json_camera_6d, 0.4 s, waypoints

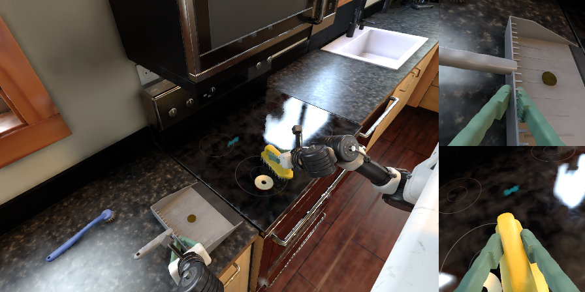R 217 31 925, -24 -5 97, 94 -27 22, 25. L -121 300 751, -33 0 94, 81 -51 29, 2. Camera 759, -5 -73 -68
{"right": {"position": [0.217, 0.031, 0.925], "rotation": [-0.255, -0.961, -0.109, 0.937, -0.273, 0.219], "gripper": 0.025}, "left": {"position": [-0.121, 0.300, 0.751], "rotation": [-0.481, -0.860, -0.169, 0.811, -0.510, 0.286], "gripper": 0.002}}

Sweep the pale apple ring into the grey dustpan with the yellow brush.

{"right": {"position": [0.214, 0.044, 0.934], "rotation": [-0.255, -0.961, -0.109, 0.937, -0.274, 0.219], "gripper": 0.000}, "left": {"position": [-0.120, 0.300, 0.750], "rotation": [-0.482, -0.859, -0.171, 0.811, -0.511, 0.284], "gripper": 0.000}}
